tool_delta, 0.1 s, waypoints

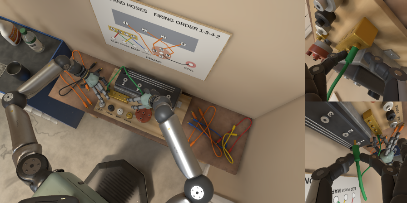R -48 1036 352, -36 81 47, -81 -2 -59, 5, tips 0 -11 143, 23 78 145, 0 12 146, -23 78 145. L -271 1219 457, 65 71 -26, -7 40 91, 28, tips 0 23 145, 23 -99 132, 0 -23 147, -23 -99 132. Base. Camera 1309, 0 96 29, 100 0 0

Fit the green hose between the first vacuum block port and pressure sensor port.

R500500500500500500495t500536475i500500500m500447446r500500500 L504504470501499500498t500500500i500498498m500502500r500497497 B500500501
